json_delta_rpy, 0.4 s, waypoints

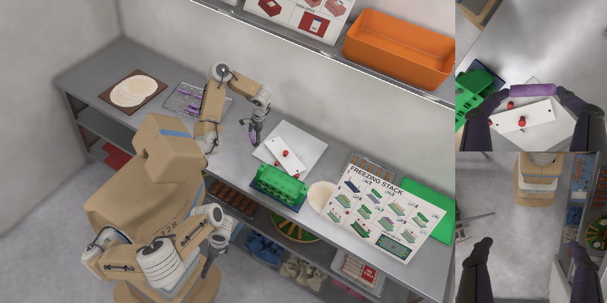R 283 -34 242, 0 0 -100, 0 100 0, 126, tips 0 -74 146, 0 74 147. L 90 611 154, -1 1 -100, -72 69 1, 76, tips 0 49 146, 0 -44 147. Base. Camera 470 -452 1414, -27 57 -78, 84 53 9

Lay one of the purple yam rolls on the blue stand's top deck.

{"right": {"position": {"x": 0.0, "y": 0.0, "z": -0.1}}, "left": {"position": {"x": 112.1, "y": -36.1, "z": 19.3}, "rotation": {"roll": -0.3, "pitch": -0.4, "yaw": -17.1}, "grip": 0.58, "thumb": {"thumb_x": 0.0, "thumb_y": -1.8, "thumb_z": 0.0}, "index": {"index_x": 0.0, "index_y": 1.0, "index_z": 0.0}}, "base": {"forward": 0.0, "left": -0.1, "turn_left": 0.0}}
